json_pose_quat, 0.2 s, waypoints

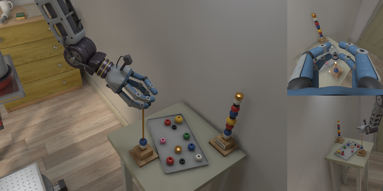R 617 -484 297, 57 -63 -53, -74 -67 -1, 18, tips 18 -17 147, 18 17 147, -18 17 147, -18 -17 147. Camera 297 -957 761, 42 66 -62, 84 -54 0
{"arm": {"position": [0.617, -0.484, 0.297], "rotation": [0.197, 0.797, -0.358, 0.446], "gripper": 0.018, "thumb": [0.018, -0.017, 0.147], "index": [0.018, 0.017, 0.147], "middle": [-0.018, 0.017, 0.147], "ring": [-0.018, -0.017, 0.147]}}

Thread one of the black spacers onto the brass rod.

{"arm": {"position": [0.614, -0.481, 0.297], "gripper": 0.017, "middle": [-0.018, 0.014, 0.146], "ring": [-0.018, -0.014, 0.146]}}
